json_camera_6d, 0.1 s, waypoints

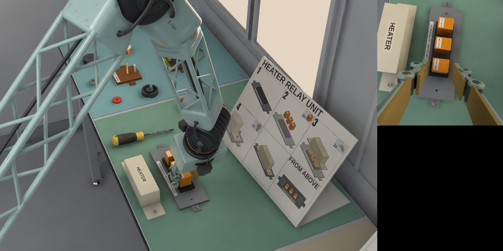R -7 146 1560, -16 43 89, 92 -26 29, 52. Base. Camera 1206, 0 -75 -67
{"arm": {"position": [-0.007, 0.146, 1.560], "rotation": [-0.355, -0.863, 0.359, 0.922, -0.259, 0.289], "gripper": 0.052}, "base": [0.000, 0.000, 0.000]}

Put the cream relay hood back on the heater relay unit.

{"arm": {"position": [-0.008, 0.125, 1.541], "rotation": [-0.352, -0.864, 0.361, 0.923, -0.257, 0.285], "gripper": 0.052}, "base": [0.000, 0.000, 0.000]}
